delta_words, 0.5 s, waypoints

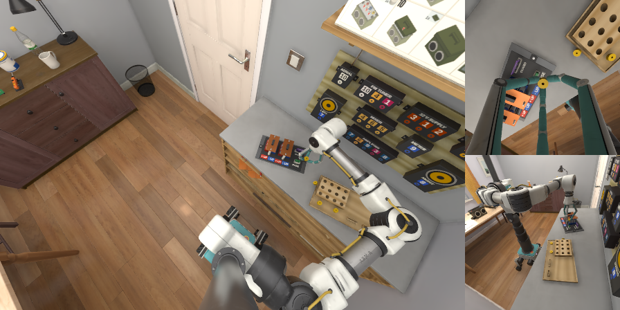R 395 920 384, 1 100 0, -38 0 -92, 18, tips 0 -14 199, 14 9 199, -14 9 199. Base. Camera 1045, 0 92 40, 100 1 0

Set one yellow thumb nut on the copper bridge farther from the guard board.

R left 134 up 9 away 58 ccw 37 tipright 1 close 15t500510496i486491495m512491496 B500500500
